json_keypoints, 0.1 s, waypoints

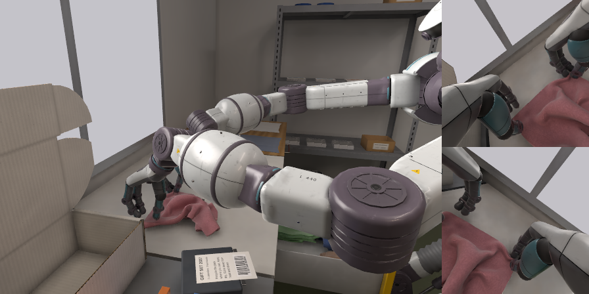R 937 62 821, -8 0 -100, 100 6 -8, 0, tips 23 51 151, 30 72 154, 6 69 153. L 936 257 841, -2 0 -100, -99 14 2, 31, tips 21 -32 153, 30 -84 155, 6 -84 155. Base. Camera 571 898 1273, 22 -92 -31, -97 -23 1
{"right": {"points": [946.0, 62.3, 940.4, 926.7, 61.7, 821.5, 946.6, 62.9, 820.0], "thumb": [22.9, 51.0, 150.8], "index": [29.5, 72.4, 153.9], "middle": [5.6, 68.6, 152.9]}, "left": {"points": [938.3, 256.9, 960.9, 910.3, 260.3, 841.5, 961.1, 253.3, 840.4], "thumb": [20.9, -32.4, 153.5], "index": [29.8, -84.3, 154.7], "middle": [5.7, -83.8, 154.7]}, "base": [0.0, 0.0, 0.000]}

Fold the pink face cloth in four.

{"right": {"points": [946.5, 62.3, 939.0, 927.2, 61.7, 820.2, 947.1, 62.8, 818.6], "thumb": [24.3, 69.3, 143.4], "index": [29.2, 57.1, 148.2], "middle": [6.5, 64.5, 151.3]}, "left": {"points": [947.1, 253.4, 947.5, 919.9, 256.6, 828.0, 970.1, 250.2, 827.1], "thumb": [21.0, -32.7, 153.5], "index": [29.8, -84.4, 154.7], "middle": [5.7, -83.4, 154.7]}, "base": [-0.2, 0.0, 0.000]}
